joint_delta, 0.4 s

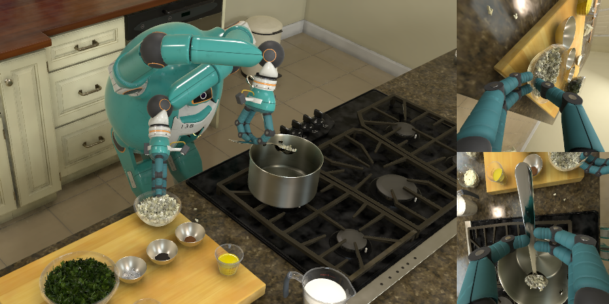R joints 154 49 -114 67 -69 97 41, 602 -207 1147, 19 -35 -92, -98 1 -21, 5, tips 0 -13 130, 12 9 130, -12 9 131. L joints 145 -13 -92 47 -98 52 65, 464 -408 997, 57 -45 -68, 53 -43 73, 0, tips 0 9 145, 12 -8 146, -12 -8 146. Torso joints 404. Camera 1562 -1239 2108, -58 57 -58, 67 74 6

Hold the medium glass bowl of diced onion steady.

R511434477515416497450495t500504497i500498499m500498499 L500501499502498498503501t500490495i500508497m500507497
